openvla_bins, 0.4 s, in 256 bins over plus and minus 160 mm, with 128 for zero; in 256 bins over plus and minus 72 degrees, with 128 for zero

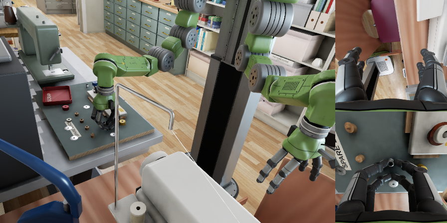R -246 55 991, -12 85 52, 79 -24 57, 9, tips 18 -13 146, 18 12 146, -18 6 144, -18 -6 144. L 313 173 643, -12 85 52, -92 11 -38, 126, tips 18 74 147, 18 -74 147, -18 -74 147, -18 74 147. Base. Camera 625, 12 -85 -52

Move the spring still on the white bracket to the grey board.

128 128 128 128 128 128 30 128 123 129 128 134 130 128 133 129 128 123 129 128 128 128 128 128 128 255 128 128 128 128 128 128 128 128 128 128 128 128 128 128 128
